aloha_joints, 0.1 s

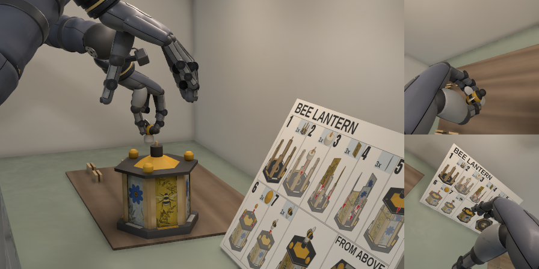R joints 76 52 -42 107 -117 101 -141, 554 -279 314, 0 0 -100, 100 0 0, 96, tips 15 -12 123, 21 106 124, 4 106 125, -13 107 122, -28 104 102. L joints 96 34 -99 91 58 -84 91, 638 192 162, 0 1 -100, -86 -51 0, 16, tips 15 -33 124, 23 -64 125, 7 -63 125, -10 -43 56, -22 -42 51. Torso joints 637. Camera 386 -1223 470, 25 94 -22, 97 -26 -1
[1.684, 0.602, -1.735, 1.593, 1.011, -1.463, 1.584, 0.16, 0.015, -0.033, 0.124, 0.023, -0.064, 0.125, 0.007, -0.063, 0.125, -0.010, -0.043, 0.056, -0.022, -0.042, 0.051, 1.328, 0.900, -0.737, 1.860, -2.042, 1.766, -2.453, 1.00, 0.015, -0.012, 0.123, 0.021, 0.106, 0.124, 0.004, 0.106, 0.125, -0.013, 0.107, 0.122, -0.028, 0.104, 0.102, 0.637]

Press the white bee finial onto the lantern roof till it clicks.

[1.723, 0.587, -1.735, 1.625, 1.050, -1.390, 1.474, 0.01, 0.017, -0.054, 0.116, 0.022, -0.053, 0.121, 0.006, -0.052, 0.120, -0.011, -0.043, 0.056, -0.021, -0.042, 0.051, 1.332, 0.899, -0.736, 1.858, -2.041, 1.769, -2.454, 1.00, 0.015, -0.012, 0.123, 0.021, 0.106, 0.124, 0.004, 0.106, 0.125, -0.013, 0.107, 0.122, -0.028, 0.104, 0.102, 0.635]
